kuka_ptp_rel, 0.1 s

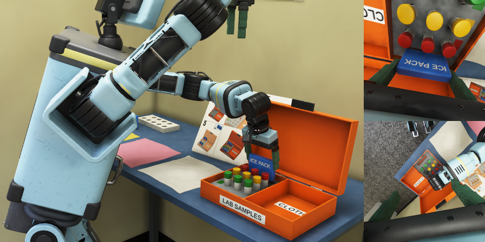R joints 153 9 -89 62 -53 115 -118, 430 -45 534, 0 0 -100, 0 100 0, 110. L joints 99 8 -86 75 64 -93 99, 566 31 104, 22 15 -96, -55 83 1, 100. Torso joints 466. Base. Camera 93 -1263 636, 15 95 -28, 99 -15 2

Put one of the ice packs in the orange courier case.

L: PTP_REL {A1 -0.01, A2 -0.08, A3 0.03, A4 -0.40, A5 0.16, A6 0.06, A7 -0.58}
L: GRIP(88.0)
